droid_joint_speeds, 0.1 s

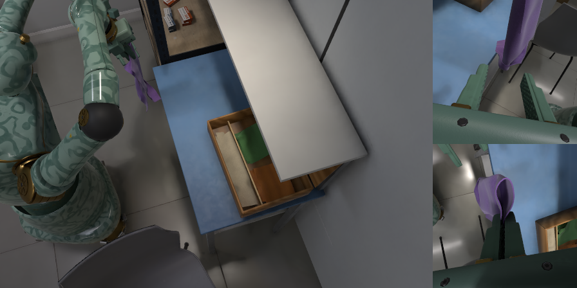R joints 155 10 -96 92 -99 109 -39, 502 8 269, 31 -3 -95, 95 -10 31, 3. L joints 111 64 -85 123 -71 48 -45, 506 100 145, 14 -85 -51, -99 -16 1, 43. Torso joints 129. Base. Camera 437 -703 1144, 18 35 -92, 89 -45 0

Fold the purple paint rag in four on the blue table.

[0.00, 0.00, 0.00, 0.00, 0.00, 0.00, 0.00, 1.00, -0.15, -0.20, 0.03, -0.05, 0.06, -0.15, -0.08, 0.61, 0.000, 0.000, 0.000, 0.00]
